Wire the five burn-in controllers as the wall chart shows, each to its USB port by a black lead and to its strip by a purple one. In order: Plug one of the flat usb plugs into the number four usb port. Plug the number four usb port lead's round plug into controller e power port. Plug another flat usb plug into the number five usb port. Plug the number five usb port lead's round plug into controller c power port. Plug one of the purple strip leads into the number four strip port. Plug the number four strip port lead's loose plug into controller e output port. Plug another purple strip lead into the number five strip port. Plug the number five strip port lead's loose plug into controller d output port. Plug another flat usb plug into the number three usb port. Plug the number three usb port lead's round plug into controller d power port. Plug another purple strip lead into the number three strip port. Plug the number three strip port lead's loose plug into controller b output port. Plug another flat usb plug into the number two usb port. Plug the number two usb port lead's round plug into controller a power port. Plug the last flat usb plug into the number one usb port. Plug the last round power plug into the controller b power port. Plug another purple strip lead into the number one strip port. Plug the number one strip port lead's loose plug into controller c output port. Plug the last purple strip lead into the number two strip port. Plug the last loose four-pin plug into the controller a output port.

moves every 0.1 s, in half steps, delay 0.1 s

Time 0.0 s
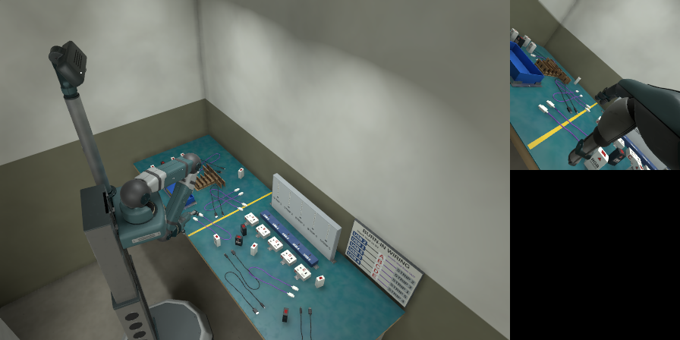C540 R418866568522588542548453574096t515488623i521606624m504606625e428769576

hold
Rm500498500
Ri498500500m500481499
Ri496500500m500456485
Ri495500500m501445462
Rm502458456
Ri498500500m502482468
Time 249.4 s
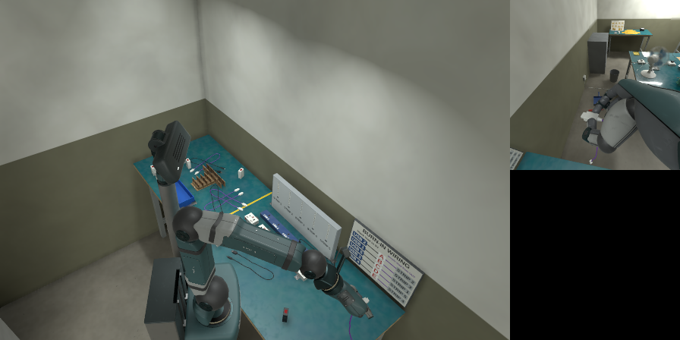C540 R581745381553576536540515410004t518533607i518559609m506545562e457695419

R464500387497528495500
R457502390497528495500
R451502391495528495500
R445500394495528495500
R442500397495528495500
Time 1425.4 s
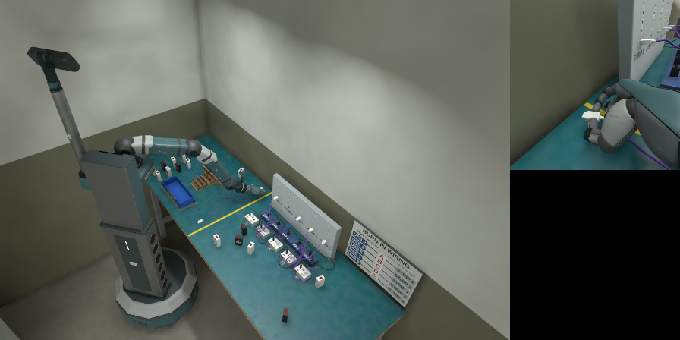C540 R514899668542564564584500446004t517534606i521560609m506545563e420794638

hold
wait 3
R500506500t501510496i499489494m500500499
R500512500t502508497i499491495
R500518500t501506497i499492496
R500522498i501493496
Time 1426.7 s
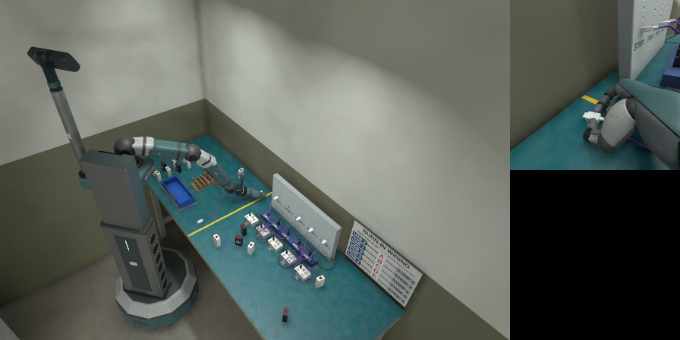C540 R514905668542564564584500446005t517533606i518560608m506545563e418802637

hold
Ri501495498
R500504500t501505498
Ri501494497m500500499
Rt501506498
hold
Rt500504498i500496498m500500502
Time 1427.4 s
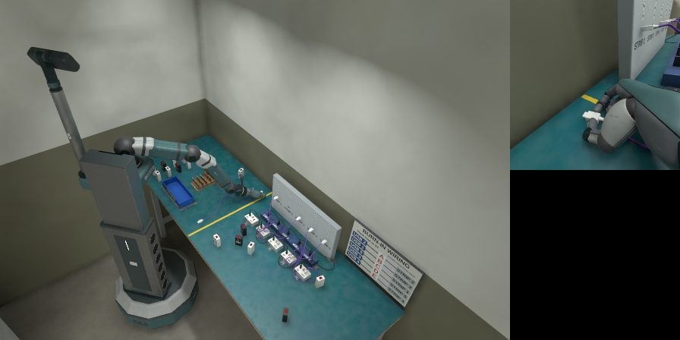C540 R514906668542564564584499446005t518533606i519560608m506545563e418802637

Rt500500499i500501499m500499506
Rt499497500i499504499m500499509
Ri499504500m500499505
Rt500497501i499503500m500500504
Rm500500505
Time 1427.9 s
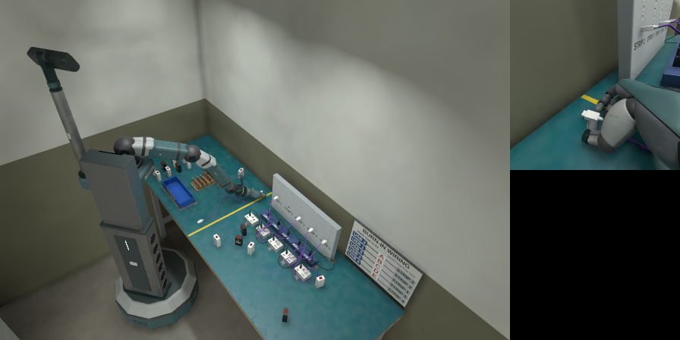C540 R515906668542565564584499446008t518530606i518563607m506543570e418802637

hold
Rt500499500m500501506
Rm500502505
Rt499499500
Rt499500500m500502503
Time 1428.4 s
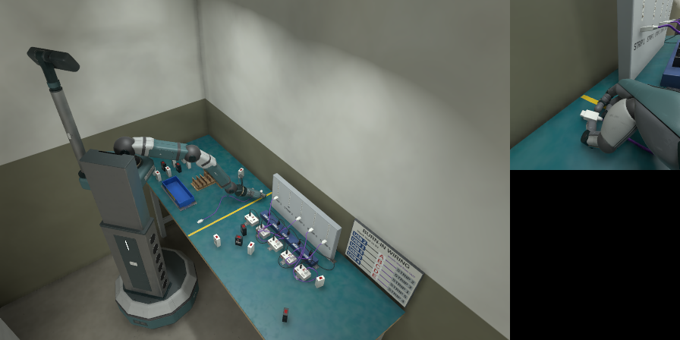C540 R514905668542565564584499446010t518529606i518565608m506543576e418802637

Rt500501500i500499500
Rt500505500i501495500m500501500
Rm500500499
Ri501495500m500500499
Rt500498500m500500499
Rt500500499i500498499m500500499
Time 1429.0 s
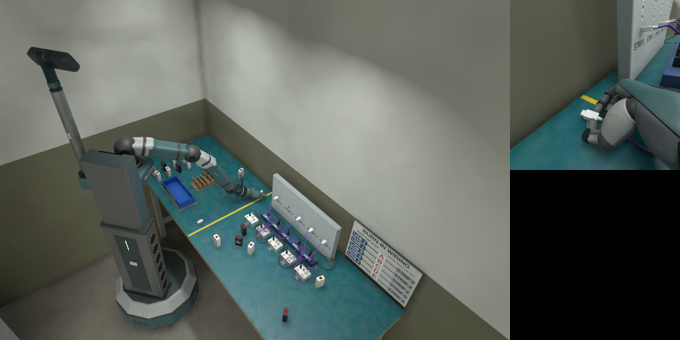C540 R515905667542565564584499446005t518532607i519560608m506543575e418802637

Rt500503498i500496498m500500497
R497504504t500506497i500494497m500500497
Ri501494498m500500497
Rt500506498m500500497
Rm500500497
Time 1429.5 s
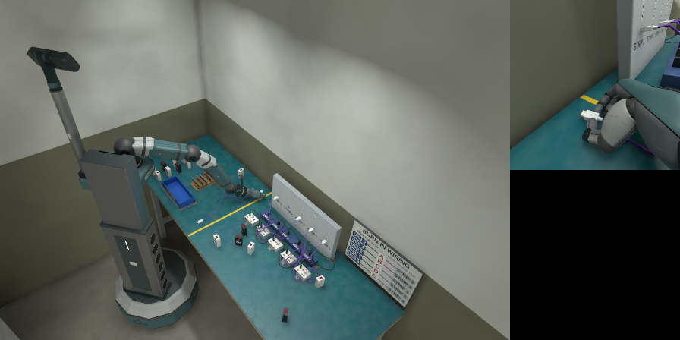C540 R515906667542565564584499446004t518532606i518559608m506544572e418802637

Ri501494497m500500497
R498500502m500500497
R498496502
R500496502m501500497
Rt501504498i501495498m501500497
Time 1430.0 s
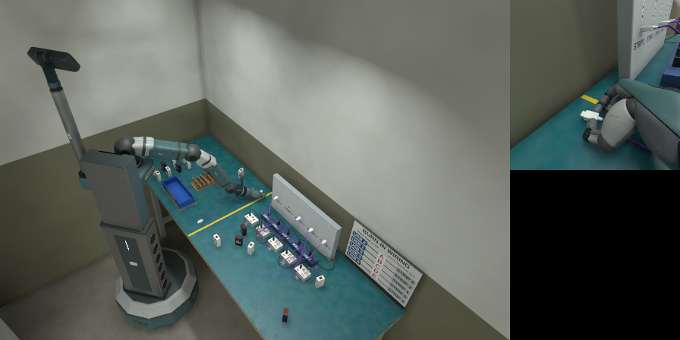C540 R514905668542565564584500446004t518533606i518559608m506544568e418801637

Rt500503499i500497499m500500497
hold
R500498500i501495498m500500501
R500492500t501508496i502491495
R500484500t502513494i503487493m500500501
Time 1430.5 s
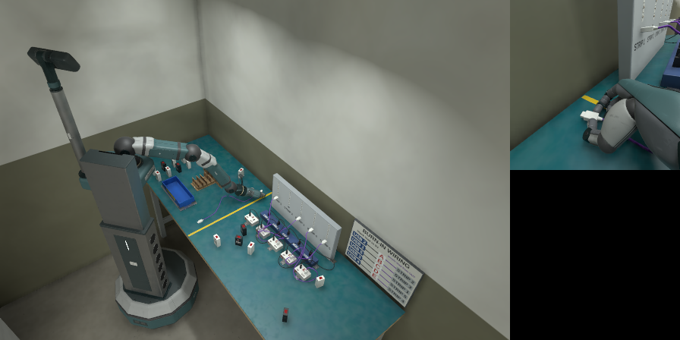C540 R514904668542564564584500446004t518533606i518559608m507544566e418801637

R500478500t502514493i503487492m500500498
R500476500i501486492
R500478500m500501497
R500482500
R500490500t504515492
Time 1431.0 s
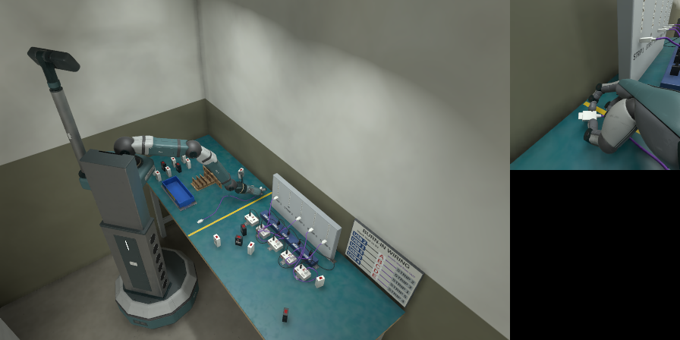C540 R514899668542564564584500445003t516533607i528557608m506545563e420794638

hold
hold
hold
R503504496500500500500t505511493i492489492
R508508491500502500500t505509494i492491494
R511512486t505507496i495492495
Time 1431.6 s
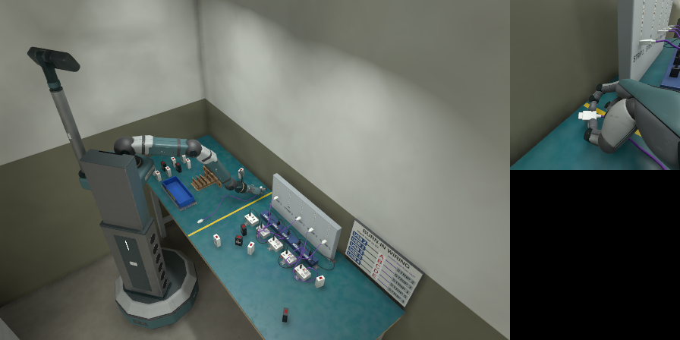C540 R515899667542565564584500445004t518533607i521559609m506545563e419795637

R513514484500504500500t501506496i501494497
R513514482t500505497i501495497
R513514482500504500500t499505498i501495498
R508516487t499504498i501496498
R505516493m500499501
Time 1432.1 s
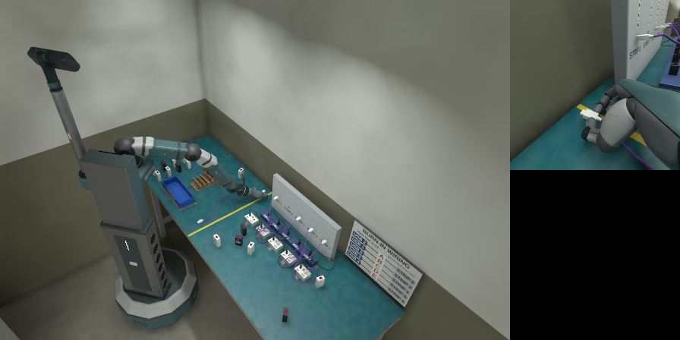C540 R518903663543565563582500443005t519533607i518559608m506545563e419801635

R503516496
R500512498m500499502
hold
R500502500
hold
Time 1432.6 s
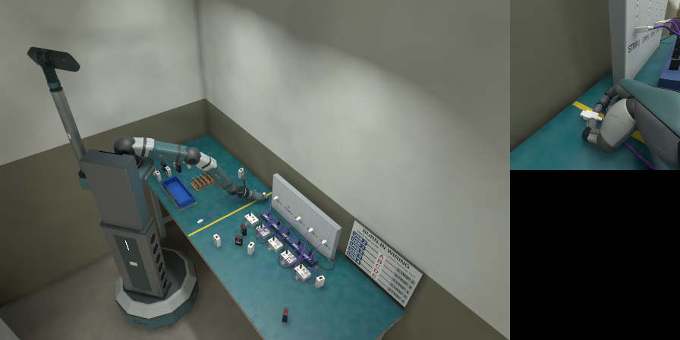C540 R519905663544565563582500443004t519533606i518559608m506544565e418805635

Rt500505498i500495498
Rt500504498i500496498m500500499
Rt500501499i500499499m500500499
Rt500499500i500501500m500500501
Rt500496501i500503500m500500501
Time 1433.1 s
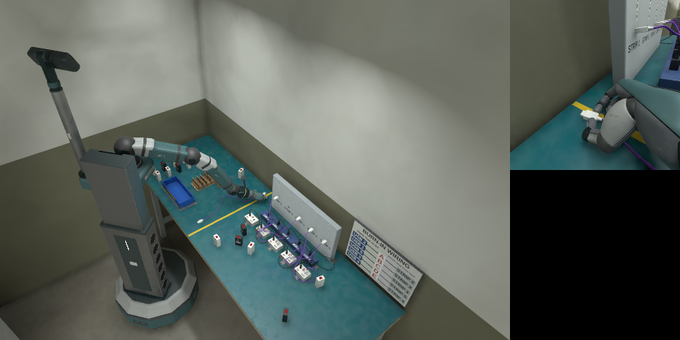C540 R519905663544565563582500443005t519532607i518560608m506544564e418805635

Rt500494500i500505500
Rt499489500i499512500m500500502
Rt498494499i498512499m500500503
Ri498510500m500500509
Rt499501500i499506500m500500509
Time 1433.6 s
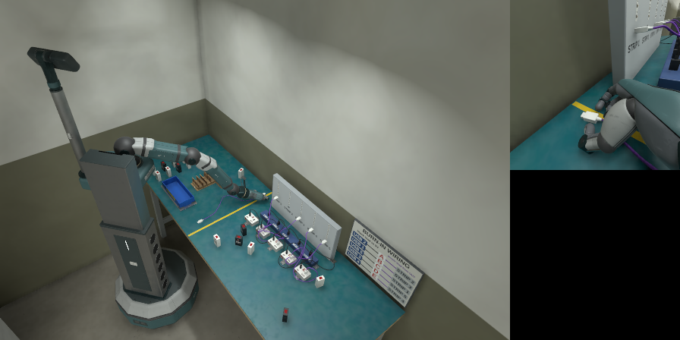C540 R519905663544565563582500443020t517523606i517572607m506543568e418805635

Ri499503500m500500508
R500502502t500503500i501497500m500500502
R500498502t500505499i501493499m500500497
R500490502t500505498i501492498
R500478502i500495499m500500497
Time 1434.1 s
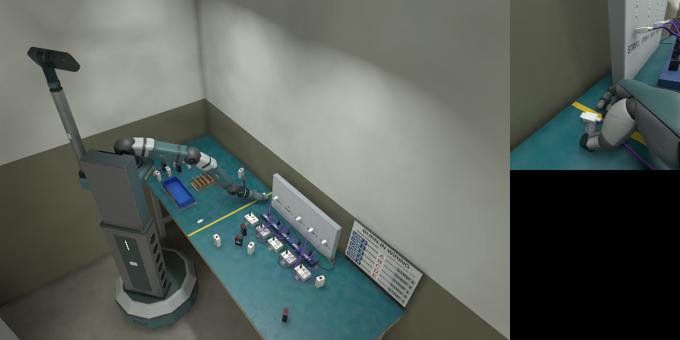C540 R519905662544565563582500443014t517527606i517569606m506543572e418803635

R500470502t500496501i500502502m500500502
R500464502
R500466502t500496501
R500478502
hold
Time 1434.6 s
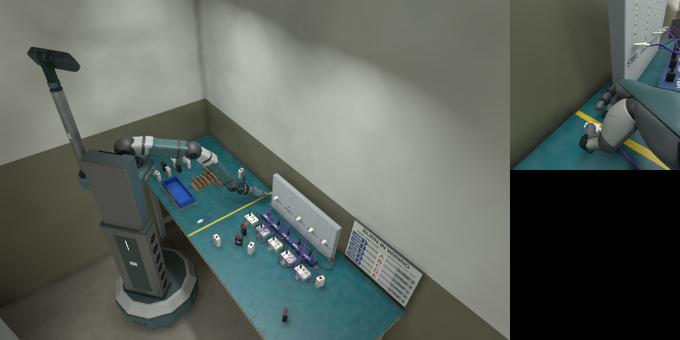C540 R519897662544564563582500443018t517524606i517570608m506543574e420795635

hold
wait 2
R502506500
R502516498
R504526499
R505530497
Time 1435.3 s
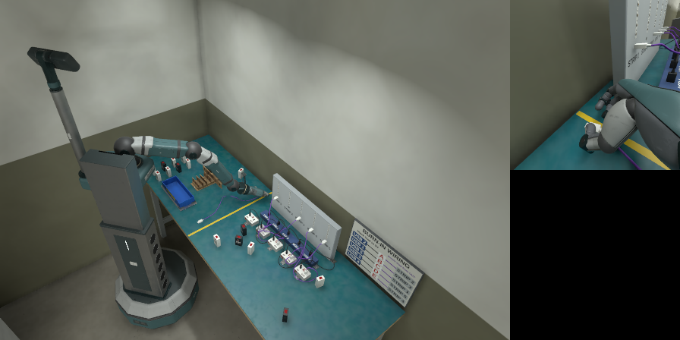C540 R519899663544565563582500443018t517524606i517570608m506543574e419798635

R503528496
R500526498
R500520498
R500512500
hold
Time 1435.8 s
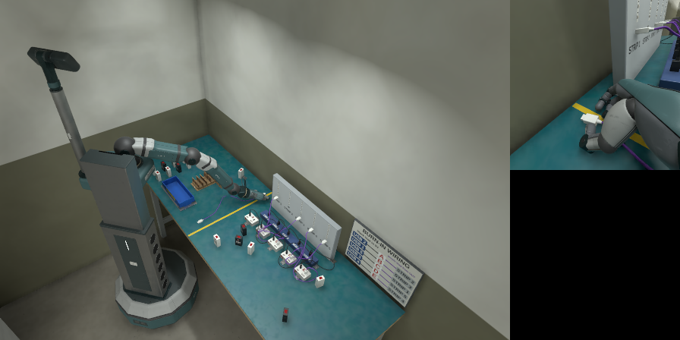C540 R520905662544565562582500443018t517524606i517570608m506543574e418805634

Rm500501501
R500504500i499500499
hold
Rt500505500i500495500
hold
hold
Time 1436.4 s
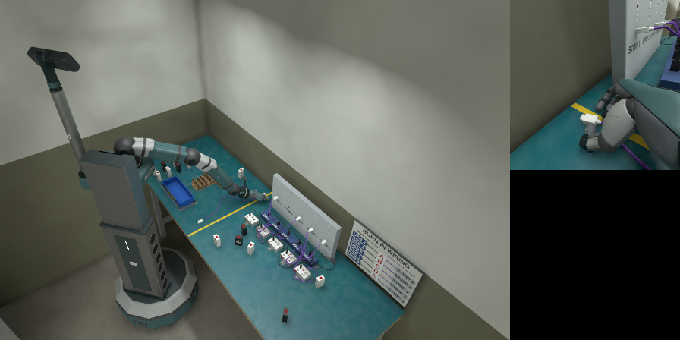C540 R520905662544565562582499443014t517527606i517567608m506543574e417806634

Ri501495500
Ri501495500
Rt500502500i500495500
Rt500503500i500495500
Rt500504500i500495500
